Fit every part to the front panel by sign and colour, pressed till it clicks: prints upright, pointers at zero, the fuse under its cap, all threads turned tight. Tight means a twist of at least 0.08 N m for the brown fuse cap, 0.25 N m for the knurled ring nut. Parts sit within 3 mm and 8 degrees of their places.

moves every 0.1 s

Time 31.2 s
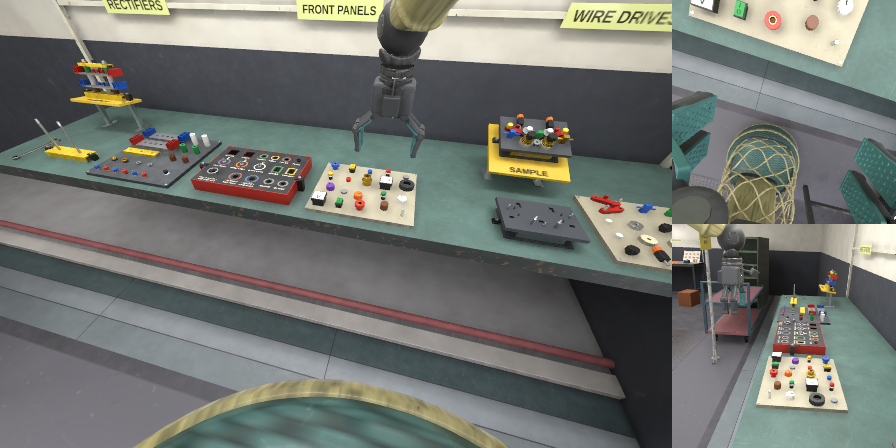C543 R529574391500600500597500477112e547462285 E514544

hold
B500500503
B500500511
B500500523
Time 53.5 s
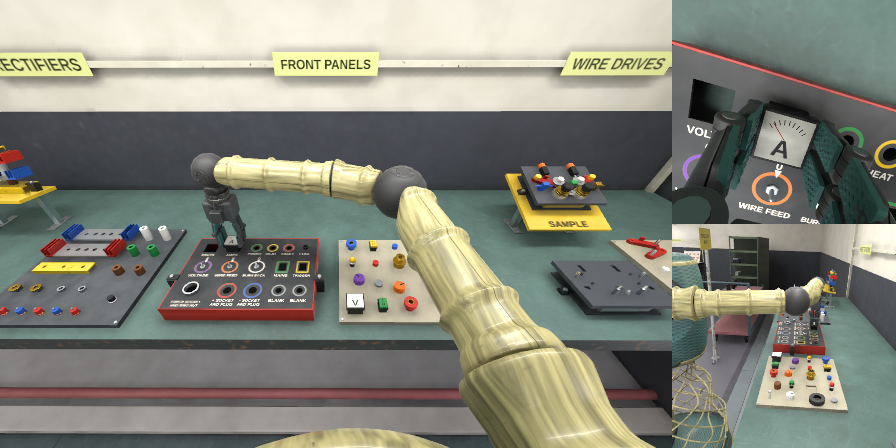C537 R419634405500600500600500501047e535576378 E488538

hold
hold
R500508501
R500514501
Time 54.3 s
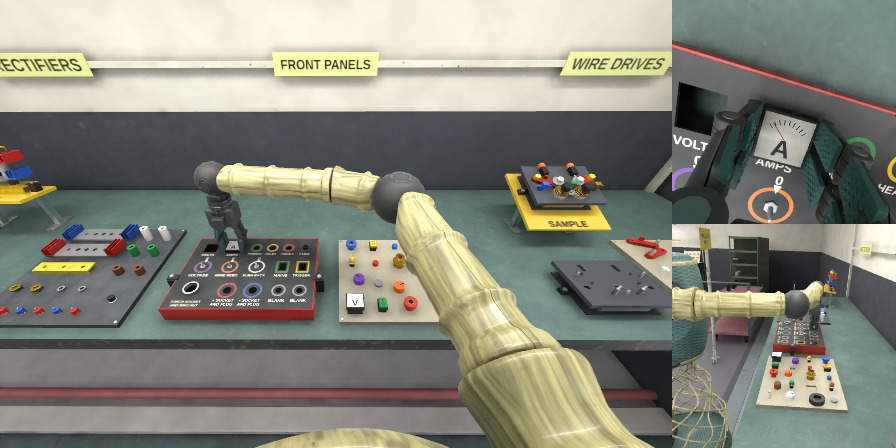C537 R418639405500600500600500501047e535579378 E488538

R500519501
hold
hold
R500511501
R500505501e505498501
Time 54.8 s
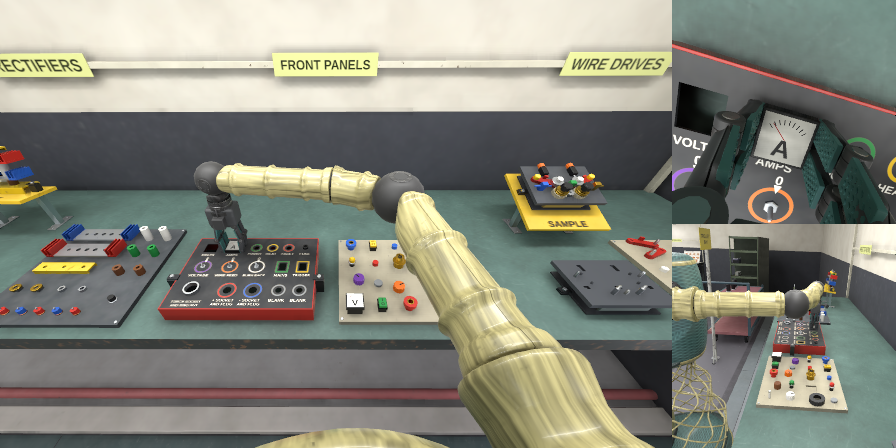C537 R418639405500600500600500501047e534579378 E488538

R500502501e505499501
R500500501
hold
hold
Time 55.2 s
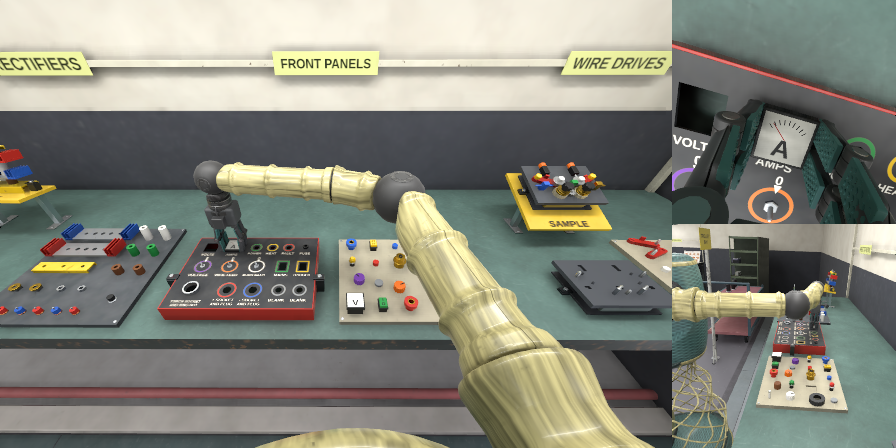C537 R419639405500600500600500501047e535579378 E488538

R500500501500500500510
R500500501500500500509
hold
hold
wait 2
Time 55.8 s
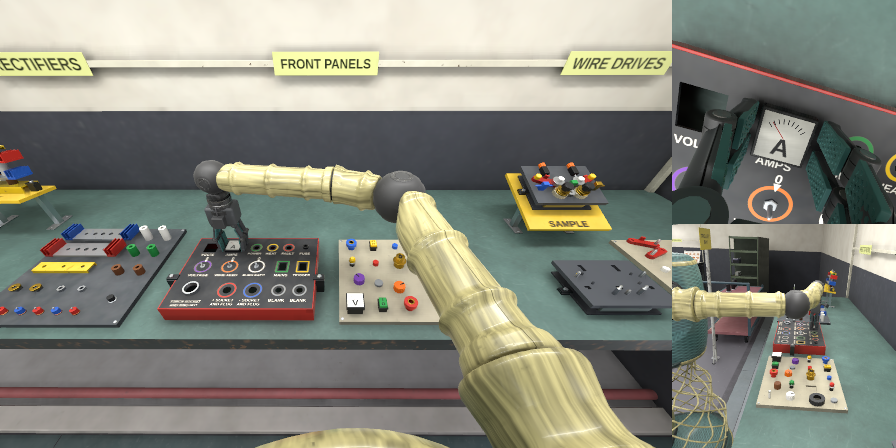C537 R419639405500600500600500500056e535579378 E488538

hold
R501495500
R504488498500499500500
R516486492500495500500e523488502
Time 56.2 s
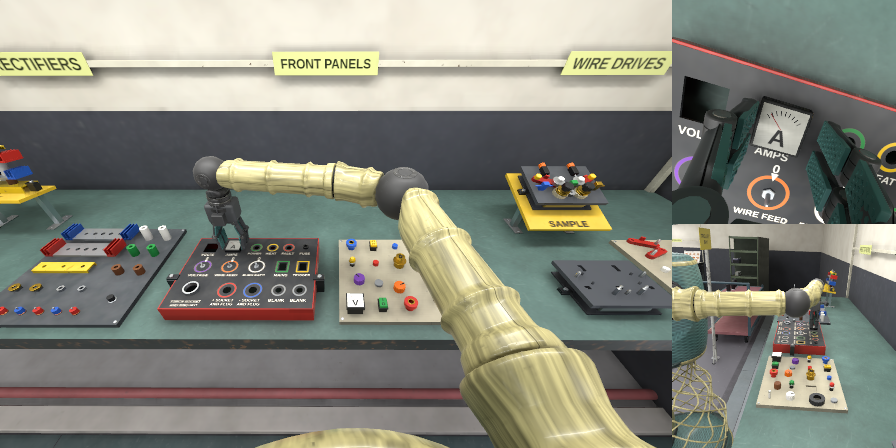C537 R421634404500600500600500502056e536576378 E488538

R528489486500491500500e534492504
R536494483500486500500e541493503
R538497481499483499508e544493501
R538503480499481499500e542500500
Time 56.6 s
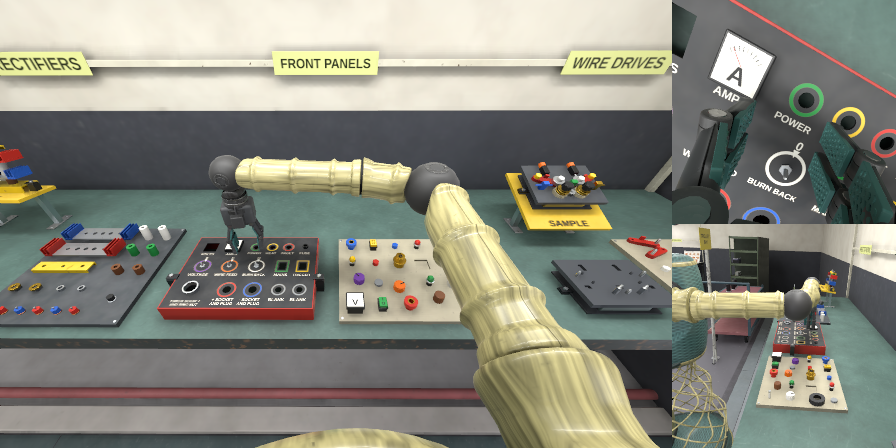C537 R436631396500600501597500524065e552574379 E488538

R538502481499481499500e544497498
R539503481499481499500e542496497
R539504480499481499500e542499496
R538502481499481500500e543497494
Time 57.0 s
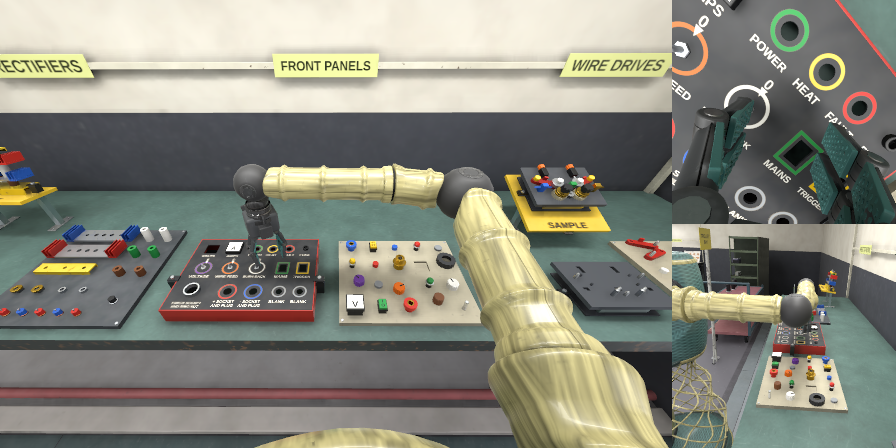C537 R453634387500600501586500551064e570577378 E488538

R538504480499481500500e541499492
R539504480499481499500e540500492
R538501481499481499500e540496490
R538501480499481499500e538497489
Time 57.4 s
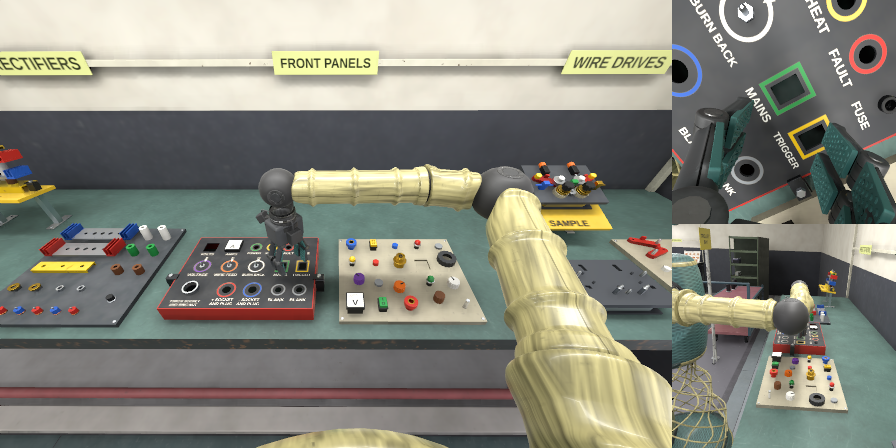C537 R470631378500600501568500573064e588574375 E488538

R538504480499481499500e539500487
R538502482499481500500e540497486
R539503481499481499500e540499484
R538501481500481499500e538497483
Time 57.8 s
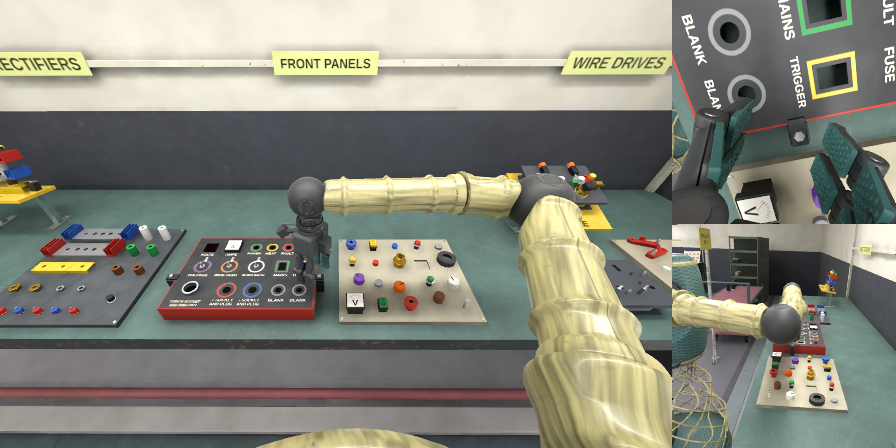C537 R487632369500600501544499590064e605575369 E488538

R538504480499482499500e539500481
R538502482499482499500e540496479
R538503481499481499500e539499478
R535504482500481500500e536502477
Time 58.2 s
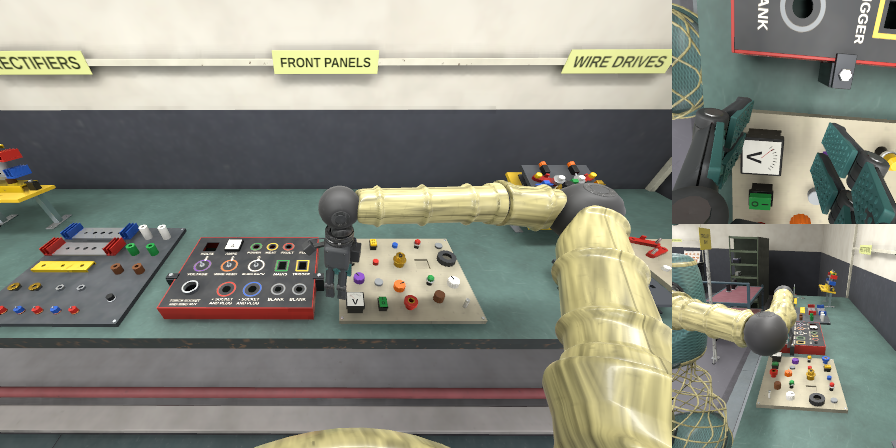C537 R504633360500600501517499599064e622577360 E488538

R531506484500482500500e533500477
R522511488499487499500
R513510495499493499500
R505507499
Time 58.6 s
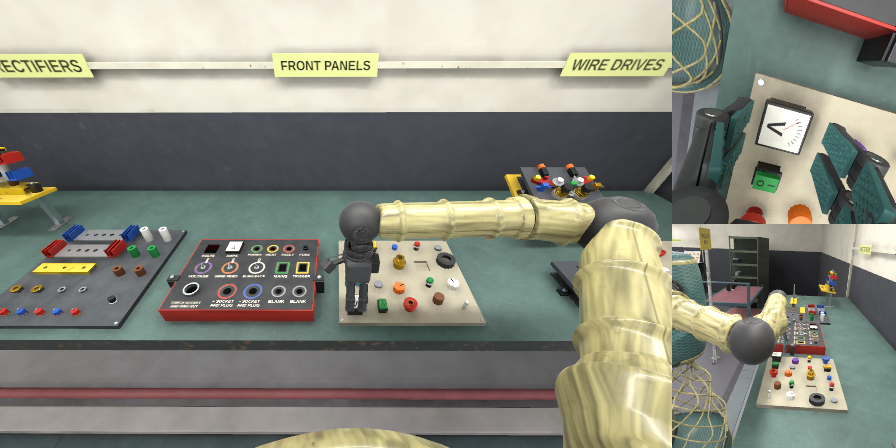C537 R513638356500600500500500600064e632579353 E488538

R500503500500499500500
R499501501
hold
R499502501
R499510501
